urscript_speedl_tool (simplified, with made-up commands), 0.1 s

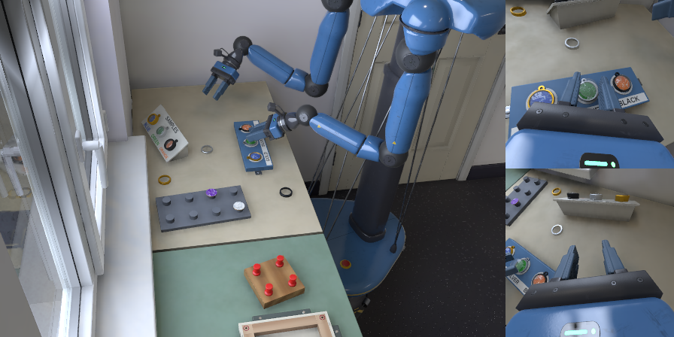R -111 1119 1721, -52 60 -61, -76 0 65, 45. L 47 1177 1552, -83 53 17, 20 0 98, 35. Base. Camera 1238, 3 65 76, 100 -4 0

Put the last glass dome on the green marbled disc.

right: speedl(in_tool([0.000, 0.000, 0.000, 0.00, 0.00, 0.00]), a=5)
right: rq_move(133)
left: speedl(in_tool([-0.040, 0.001, 0.024, 0.00, 0.00, 0.00]), a=5)
left: rq_move(119)
set_base([0.000, 0.000, 0.00])
